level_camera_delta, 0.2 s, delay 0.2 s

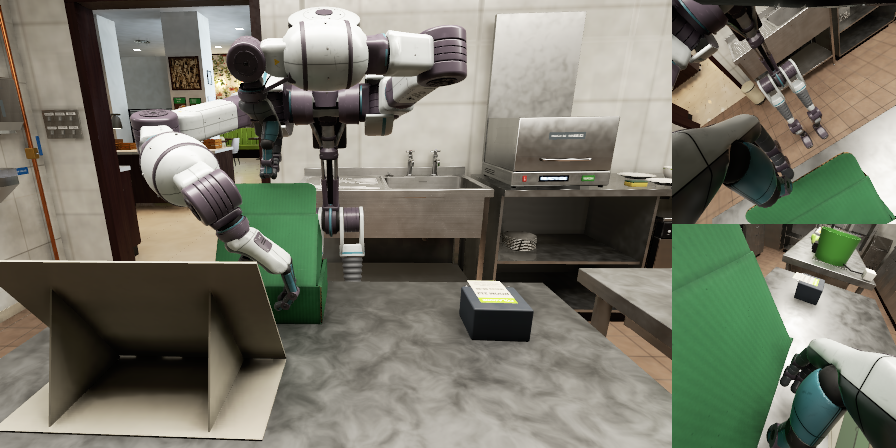R -165 365 744, -22 94 27, 96 25 -9, 60, tips 21 18 153, 30 98 155, 5 98 155. L -165 116 904, -1 96 -28, -4 -28 -96, 0, tips 21 -50 152, 30 -65 154, 6 -64 154. Base. Camera 453, 0 27 96, 100 1 0

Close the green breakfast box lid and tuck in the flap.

R500500501500500500501i500500500 L501531522490500500500t500498500i500503499 B500500500
